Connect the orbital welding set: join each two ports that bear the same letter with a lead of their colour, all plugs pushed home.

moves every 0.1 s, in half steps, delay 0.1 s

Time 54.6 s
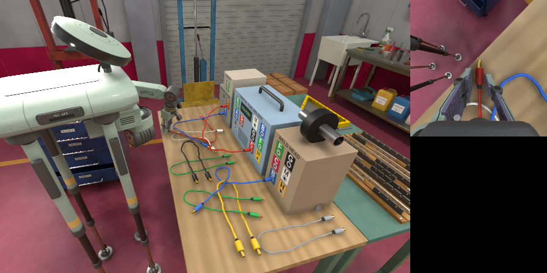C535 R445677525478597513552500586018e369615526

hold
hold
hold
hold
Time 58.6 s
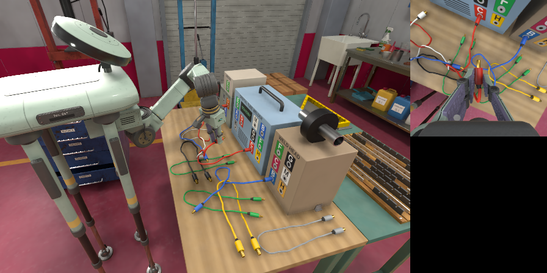C535 R515625422520597516559501419016e489589497

R533494423499526498500e554528432
R533496421498526499500e548528431
R532496419498526501500e533518431
R532494419498526501500
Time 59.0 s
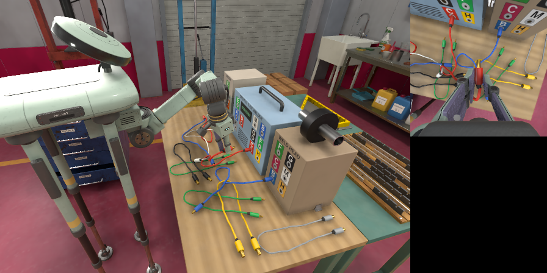C535 R522624406523597512542501409016e498593482

R532492419498528499500
R535494420498526499500
R533494423499526498500
R533494421500526500500
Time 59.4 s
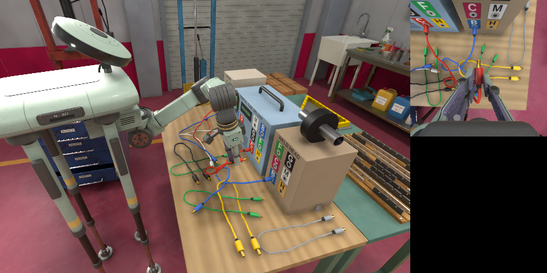C535 R529623389524597507524501403016e502594467

R535498429498526499500
R544516463498518501500
R550536507
R551550551498494501500
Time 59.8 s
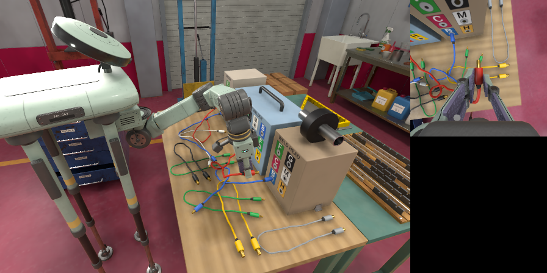C535 R537625378525597504509501400016e504598460

R547556574499488502500
R546558587499484502500
R546558587499484504500
R544554581499486504500
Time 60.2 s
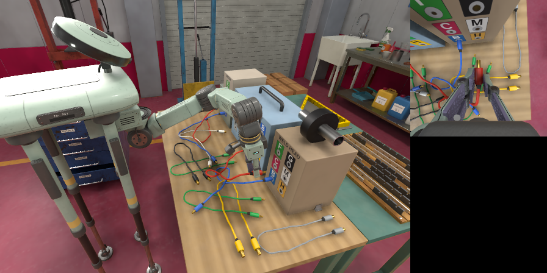C535 R547637393524597504518500402016e506604475

R544548571501488502500
R541536551500492500500
R533520531500496500500
R520508511
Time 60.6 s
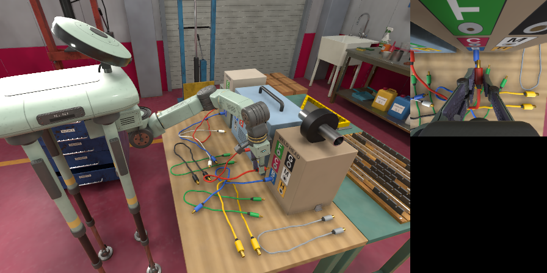C535 R556646406522597506524500403016e506609483

hold
hold
hold
hold
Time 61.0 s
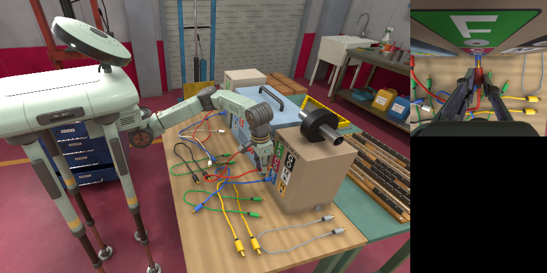C535 R558646407522597506525500403016e507609483

R512498505
R523496508
R529496509
R527498507
